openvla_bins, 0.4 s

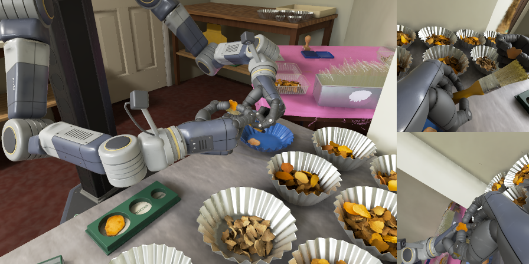R 73 -53 544, 48 -55 68, 88 23 -42, 5, tips 17 32 106, 18 60 108, 7 45 64, -10 42 58, -22 41 52. L 115 -10 635, -58 81 -8, -63 -38 68, 4, tips 17 -33 107, 18 -58 108, 6 -45 62, -10 -43 56, -22 -42 51. Base. Camera 405, -2 -86 -51

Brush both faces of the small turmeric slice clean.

128 128 128 128 128 128 0 128 128 128 128 128 128 128 128 128 128 128 128 128 128 128 139 127 147 128 128 128 0 128 128 128 128 128 128 128 128 128 128 128 128 128 128 128 128 128 128
